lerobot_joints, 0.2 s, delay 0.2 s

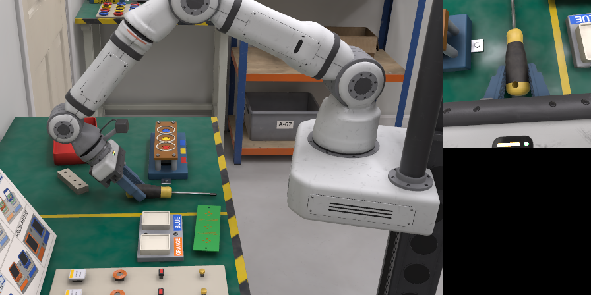R joints -21 58 83 4 81 4, 498 182 17, -64 -18 -75, -26 97 0, 32. Torso joints 500. Base. Camera 135 1241 691, 15 -88 -45, -98 -19 4
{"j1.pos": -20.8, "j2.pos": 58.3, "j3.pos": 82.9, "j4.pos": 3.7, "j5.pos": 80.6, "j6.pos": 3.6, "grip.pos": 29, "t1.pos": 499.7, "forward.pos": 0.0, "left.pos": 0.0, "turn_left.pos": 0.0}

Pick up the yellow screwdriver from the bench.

{"j1.pos": -20.6, "j2.pos": 47.7, "j3.pos": 90.0, "j4.pos": 2.9, "j5.pos": 74.6, "j6.pos": 3.8, "grip.pos": 0, "t1.pos": 499.8, "forward.pos": 0.0, "left.pos": 0.0, "turn_left.pos": 0.0}
